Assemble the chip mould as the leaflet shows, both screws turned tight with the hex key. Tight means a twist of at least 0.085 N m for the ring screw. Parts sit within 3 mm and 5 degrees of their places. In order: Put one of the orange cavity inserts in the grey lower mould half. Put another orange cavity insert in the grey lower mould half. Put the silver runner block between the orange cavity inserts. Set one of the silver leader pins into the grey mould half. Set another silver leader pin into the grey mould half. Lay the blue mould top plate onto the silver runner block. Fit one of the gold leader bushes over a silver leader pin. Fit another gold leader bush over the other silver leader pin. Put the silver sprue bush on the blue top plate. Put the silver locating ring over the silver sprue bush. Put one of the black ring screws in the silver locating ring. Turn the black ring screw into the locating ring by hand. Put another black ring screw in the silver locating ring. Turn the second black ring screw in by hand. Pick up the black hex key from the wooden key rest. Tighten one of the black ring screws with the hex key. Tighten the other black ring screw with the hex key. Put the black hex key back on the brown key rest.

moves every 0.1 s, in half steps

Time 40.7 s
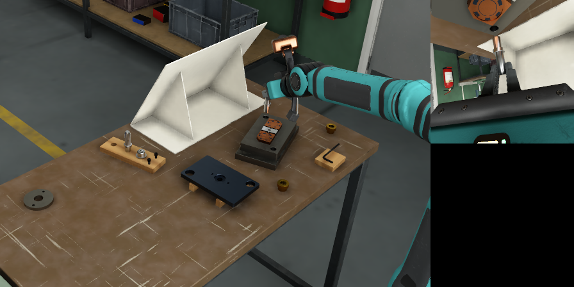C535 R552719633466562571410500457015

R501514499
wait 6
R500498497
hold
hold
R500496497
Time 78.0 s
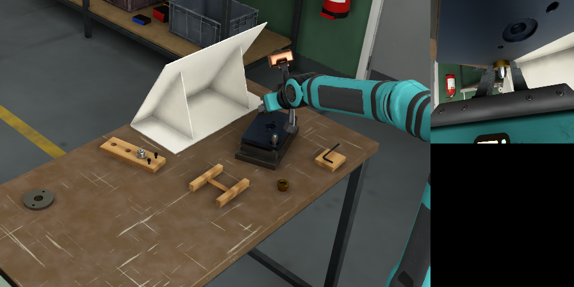C535 R552730633468567567409500458030

R501502499
hold
hold
R500502497500500500511
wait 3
R501494499
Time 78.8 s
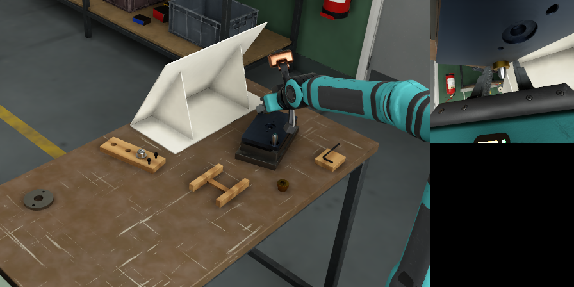C535 R552730633468567568409500458041

R501486499
R501474499
R501462499
R510456484500496500500
R525452460500490500500
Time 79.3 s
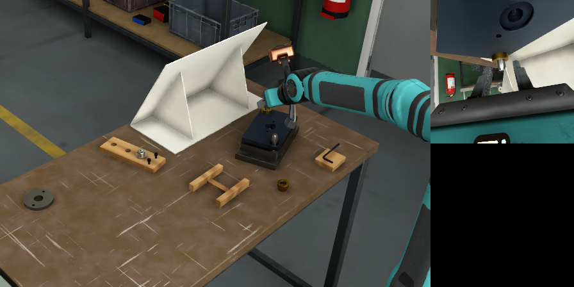C535 R552726633468567567410500457041

R542458430500484500507
R556470407500480500500
R561486393499478499500
R560500383499476499500
R551508377499476499500
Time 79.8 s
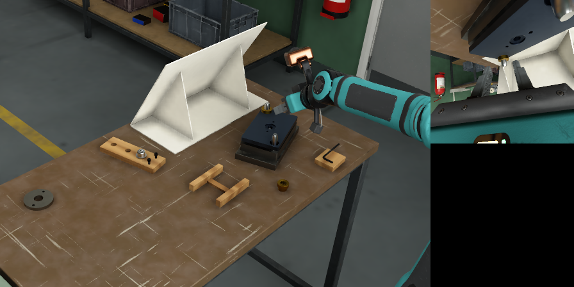C535 R563720615459567562416500445041

R538514373500476500500
R520520372499478499500
R503526370499478499500
R484530372497476500500
R472534373497476500500
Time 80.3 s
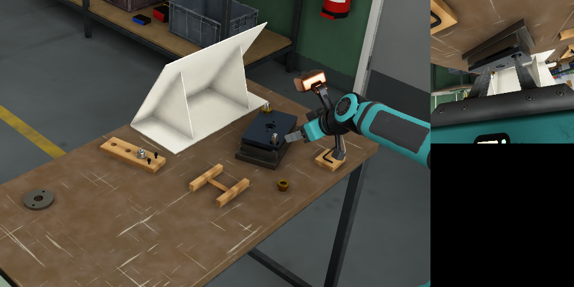C535 R567725588450568554427501432048

R462538378497476500500
R459542384499476499500
R464544399499480499500
R473544427499484501500
R483538457499490501500
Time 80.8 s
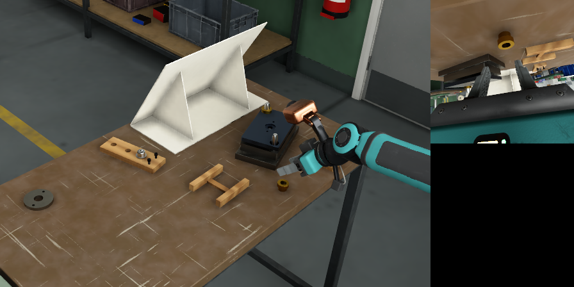C535 R559734564443568546438501421048

R493528482499494501500
R497516494
hold
hold
hold
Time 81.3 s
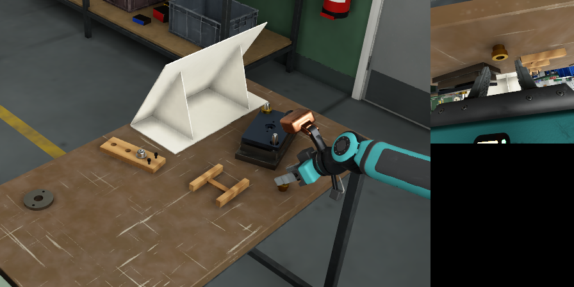C535 R558738562441568544440500420048

hold
hold
hold
R501500501
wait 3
R500510500
R500522500
R500528500
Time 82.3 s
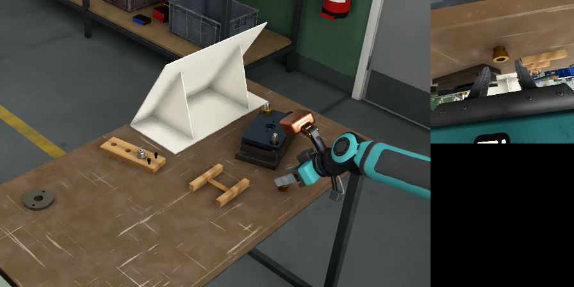C535 R558740562441568544440500420048

R500522500
R500512500
hold
hold
hold
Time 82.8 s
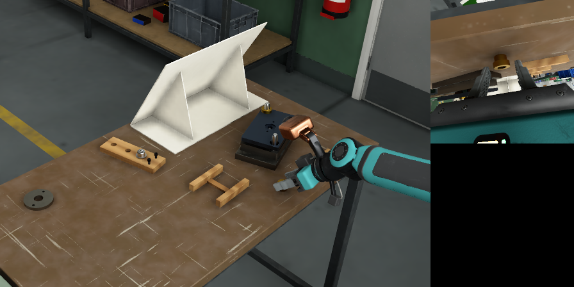C535 R558743562441568544440500420048

R503498500500500500460
R503498500500500500460
R501498499500500500466
hold
R500498500
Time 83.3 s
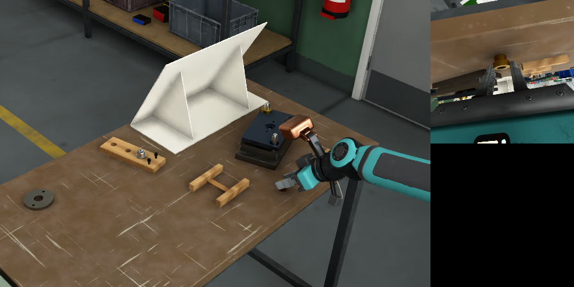C535 R558743562441568544440500420030

hold
hold
R500486500
R501472501
R502444504500508500500
R502420513500516500500
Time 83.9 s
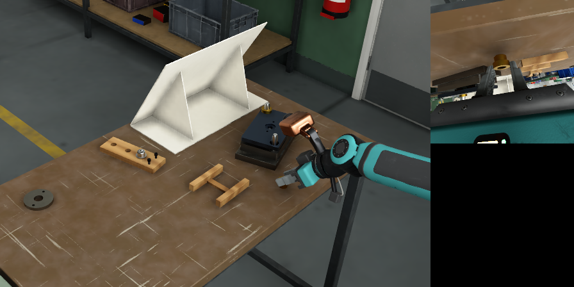C535 R558739563442568544440500420030

R499400527500524500500
R495394548500526500500
R490404574500528500500
R488422596501530501500
R484444612503530500500
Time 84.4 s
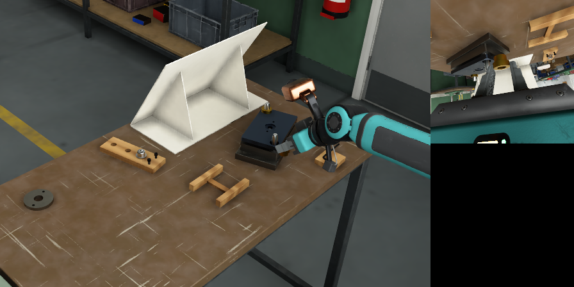C535 R557719574451569554426499433030

R484464615503530500500
R487488598501526499500
R490508571500520500500
R497516538
R499516516
